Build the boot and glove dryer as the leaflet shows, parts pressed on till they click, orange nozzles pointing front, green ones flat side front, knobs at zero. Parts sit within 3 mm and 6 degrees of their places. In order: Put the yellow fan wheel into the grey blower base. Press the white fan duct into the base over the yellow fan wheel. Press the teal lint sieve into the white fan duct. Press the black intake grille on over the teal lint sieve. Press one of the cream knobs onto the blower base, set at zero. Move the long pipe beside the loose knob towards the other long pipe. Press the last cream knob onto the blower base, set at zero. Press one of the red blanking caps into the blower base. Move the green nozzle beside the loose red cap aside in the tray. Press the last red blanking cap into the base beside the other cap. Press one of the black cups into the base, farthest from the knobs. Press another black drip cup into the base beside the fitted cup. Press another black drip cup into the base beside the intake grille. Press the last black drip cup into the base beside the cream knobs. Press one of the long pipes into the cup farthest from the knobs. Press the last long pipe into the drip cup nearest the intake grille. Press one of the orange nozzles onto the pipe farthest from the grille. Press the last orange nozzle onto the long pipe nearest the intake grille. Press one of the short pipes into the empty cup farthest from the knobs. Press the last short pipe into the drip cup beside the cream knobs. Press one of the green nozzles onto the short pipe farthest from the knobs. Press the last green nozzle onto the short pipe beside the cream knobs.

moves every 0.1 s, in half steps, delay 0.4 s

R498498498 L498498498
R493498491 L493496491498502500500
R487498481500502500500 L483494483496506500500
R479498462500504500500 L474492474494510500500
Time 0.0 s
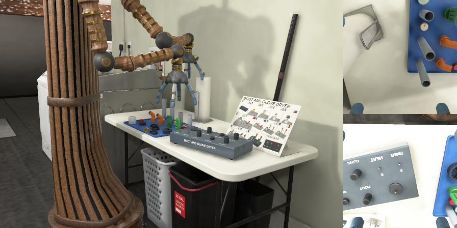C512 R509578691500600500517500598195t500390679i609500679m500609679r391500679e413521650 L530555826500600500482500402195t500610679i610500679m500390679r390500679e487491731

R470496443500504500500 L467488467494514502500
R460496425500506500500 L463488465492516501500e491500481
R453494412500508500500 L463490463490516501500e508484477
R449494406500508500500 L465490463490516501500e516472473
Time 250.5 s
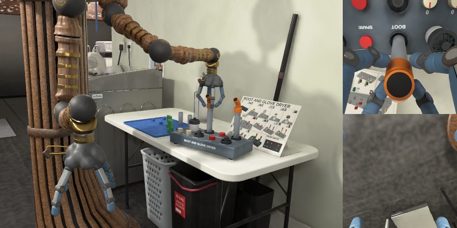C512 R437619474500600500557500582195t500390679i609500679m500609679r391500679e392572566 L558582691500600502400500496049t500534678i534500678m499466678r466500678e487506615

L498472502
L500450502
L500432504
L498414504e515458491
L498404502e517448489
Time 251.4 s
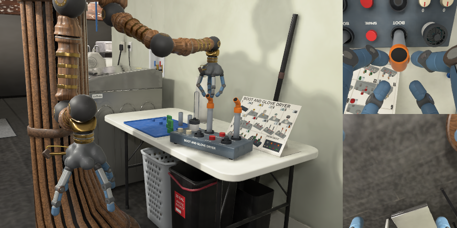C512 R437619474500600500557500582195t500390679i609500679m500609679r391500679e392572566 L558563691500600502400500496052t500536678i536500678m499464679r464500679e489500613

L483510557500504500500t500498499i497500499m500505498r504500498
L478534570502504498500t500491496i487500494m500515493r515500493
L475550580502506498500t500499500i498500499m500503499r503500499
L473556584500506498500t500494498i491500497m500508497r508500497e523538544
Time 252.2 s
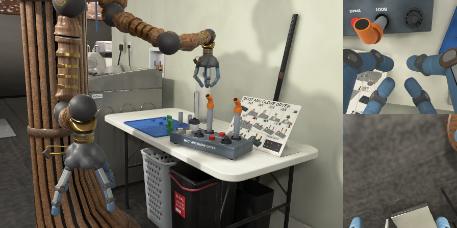C512 R437619474500600500557500582195t500390679i609500679m500609679r391500679e392572566 L553557710501600503400501501033t500528677i527500676m500475676r475500675e497497619

L475560586502506496500e513544557
L475560586502506496500r498500501e513540559
L473558586502506496500e511538561
L473558584502506496500e509540563
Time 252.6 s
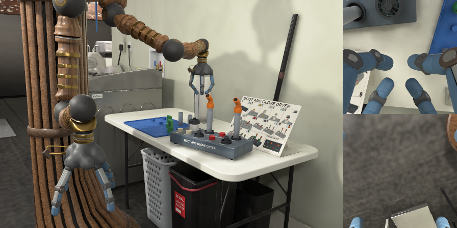C512 R437619474500600500557500582195t500390679i609500679m500609679r391500679e392572566 L547570728503600503400503505040t500531678i529500678m500471678r471500677e502505631

L473558584502506498500e507540565
L473558584504506496500e505538567
L475558584504506496500e501536566
L475558582502506496500e499534568
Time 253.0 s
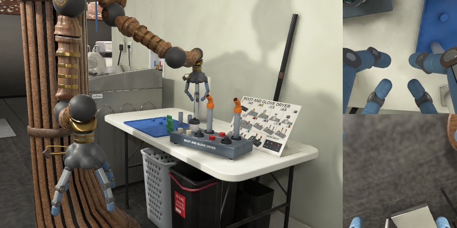C512 R437619474500600500557500582195t500390679i609500679m500609679r391500679e392572566 L542583747506600504401505510044t500532679i532500678m500469678r468500679e505514644

L478552570502504496500e497530560
L481544559502504496500e496524548
L489532539
L492520525
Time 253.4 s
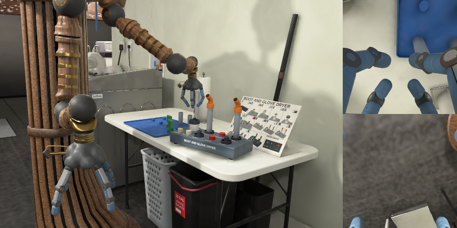C512 R437619474500600500557500582195t500390679i609500679m500609679r391500679e392572566 L537596765507600505401506515044t500532679i532500678m500469678r468500679e506522659

L495508512
hold
L498498498502500500500
hold
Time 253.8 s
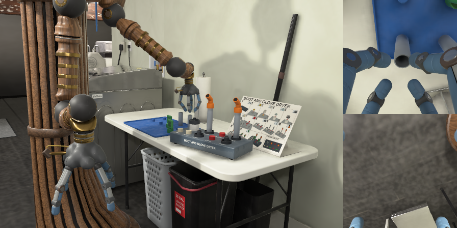C512 R437619475500600500557500582195t500390679i609500679m500609679r391500679e392572566 L534606777509600505402508518044t500532679i532500678m500469678r468500679e506528671

L500502500
L500516500
L498532500500502500500
L498540502
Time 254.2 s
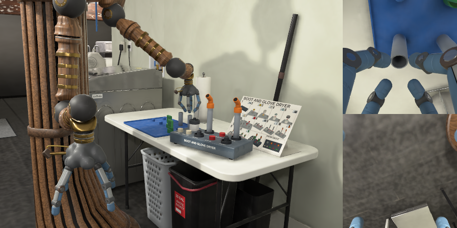C512 R437619474500600500557500582195t500390679i609500679m500609679r391500679e392572566 L534606778509599506402507518044t500532679i532500678m500469678r468500679e506528672

L498538502e492510505
L498532500e496506502
L498522500
L498510500
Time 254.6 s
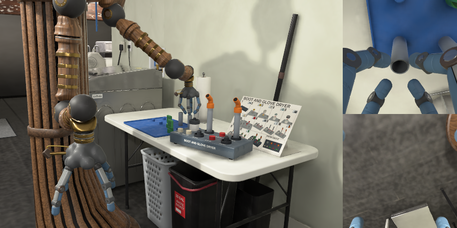C512 R437619474500600500557500582195t500390679i609500679m500609679r391500679e392572566 L534611778508599506402507518044t500532679i532500678m500469678r468500679e504530673

hold
hold
Lt500494500i495500500m500505500r505500500
Lt500489500i490500500m500510500r511500500
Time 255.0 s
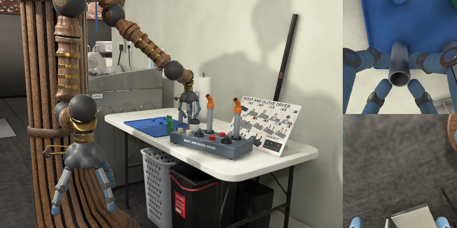C512 R437619474500600500557500582195t500390679i609500679m500609679r391500679e392572566 L534618778508599506402507518044t500532679i532500678m500469678r468500679e503532674

Lt500494497i491500496m500509496r510500496
Lt500499500i499500500m500501500r502500500
Lt500497499i497500499m500503499r504500499
Lt500486494i482500492m500518492r518500492
Lt500477487i468500480m500532480r532500480
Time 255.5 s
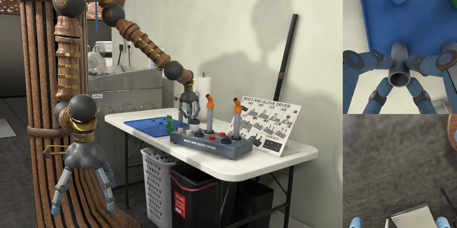C512 R437619474500600500557500582195t500390679i609500679m500609679r391500679e392572566 L534618778509599506402507518030t500524679i526500679m500474679r475500679e503532674

Lt500474484i463500475m500537475r537500474
Lr536500475
hold
hold
hold
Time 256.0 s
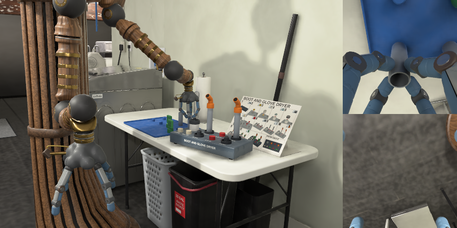C512 R437619474500600500557500582195t500390679i609500679m500609679r391500679e392572566 L534618778509599506402507518025t500522678i523500677m500477677r478500678e503532674

hold
L498498498
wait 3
L500484500
L500468500
L498446496
L495430490e516474481
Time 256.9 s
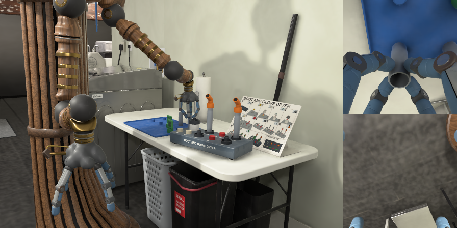C512 R437619474500600500557500582195t500390679i609500679m500609679r391500679e392572566 L534618777508599506402507518025t500522678i523500677m500477677r478500678e503532673

L486430471500498500500e511474463
L476438448e499482442
L470448423500496500500e486486423
L467454407498496500500e477484410
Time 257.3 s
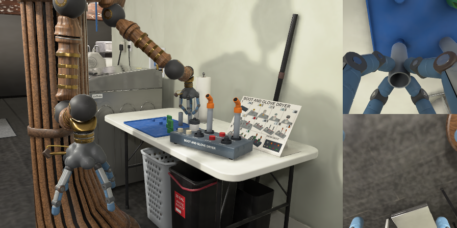C512 R437619474500600500557500582195t500390679i609500679m500609679r391500679e392572566 L534609777509599506402507519025t500522678i523500677m500477677r478500678e504531672

L468458401498496502500e471482407
L472456399498496502500e469478407
L478456400498496502500e467472407
L482456400498496504500e465466411
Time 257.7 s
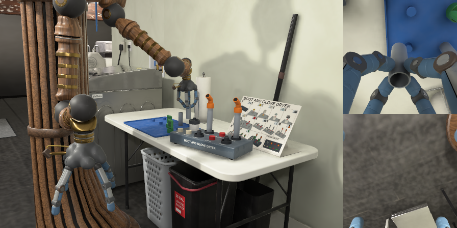C512 R437619474500600500557500582195t500390679i609500679m500609679r391500679e392572566 L529596764509599507402508516025t500522678i523500677m500477677r478500678e504526659

L488454401498496504500e463460413
L492454401498494502500e459458414
L498454400498494502500e454454418
L504452400498496502500e452452422
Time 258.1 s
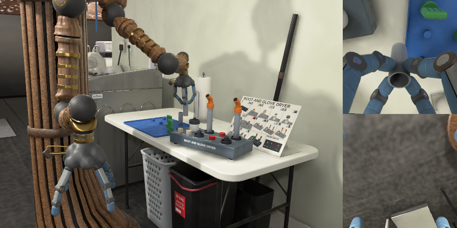C512 R437619474500600500557500582195t500390679i609500679m500609679r391500679e392572566 L523586742509599507401508513025t500522678i523500677m500477677r478500678e496522638

L510452402498496502500e454448428
L516452403498496502500
L526450406498496502500
L529450408498496502500
